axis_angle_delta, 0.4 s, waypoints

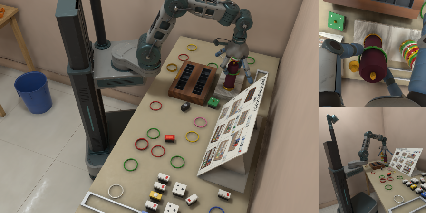R 561 -195 156, 0 0 -100, 90 43 0, 55, tips 0 -37 157, 114 0 146, 0 37 157, -118 0 143. Base. Camera 83 -1279 1134, 8 67 -74, 99 -12 0

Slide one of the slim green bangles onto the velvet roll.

position: 0.0 0.0 -5.3; rotation: -0.01 -1.00 -0.01 0.2; gripper: 5.2; thumb: 0.0 0.1 0.0; middle: 0.0 -0.2 0.0; ring: -0.1 0.0 0.0
base: 0.0 0.0 0.0
